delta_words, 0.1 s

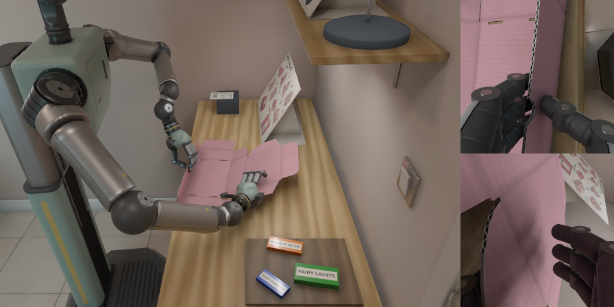R 72 838 1026, 43 21 88, -20 -92 33, 31, tips 0 -25 145, 23 24 146, 0 23 147, -23 24 146. L -189 851 1153, 36 84 -41, -90 43 9, 0, tips 0 11 139, 23 -4 148, 0 -2 146, -23 1 145. Base. Camera 903, -2 57 82, 100 4 0

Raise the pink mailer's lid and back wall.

R right 0 tipaway 0 open 1t500500500i500500500m500500500r500500500 L left 1 down 8 away 1 tipaway 0t500484493i500520489m500515492r500512493 B500500500
